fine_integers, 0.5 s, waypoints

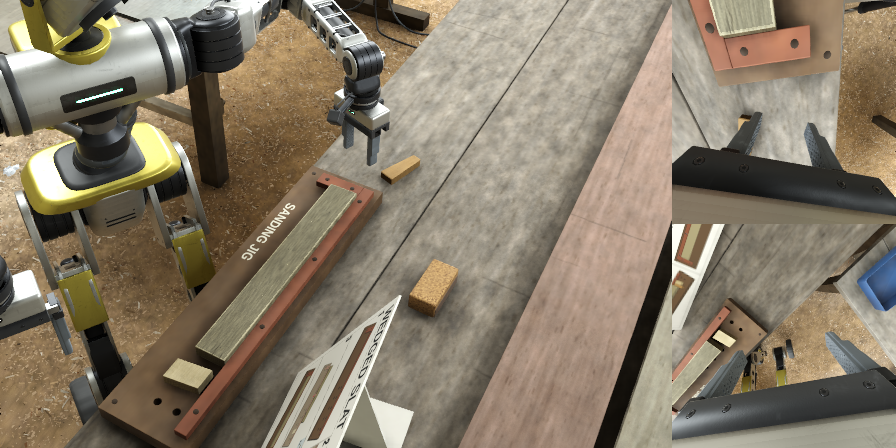R 503 -238 1057, 0 0 -100, 0 -100 0, 110. L 149 465 858, 1 1 -100, -98 -20 -1, 60. Base. Camera 1164 -173 1848, -61 35 -71, 49 87 1
50348,-23787,105713,-31409,-5,-11,11000,14905,46458,85830,-24200,19853,45,5953,0,0,0

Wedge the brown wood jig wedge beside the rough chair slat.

50375,-23767,105700,-31420,-15,-59,11000,18548,49662,85410,-24386,19646,43,5974,5,-12,-1
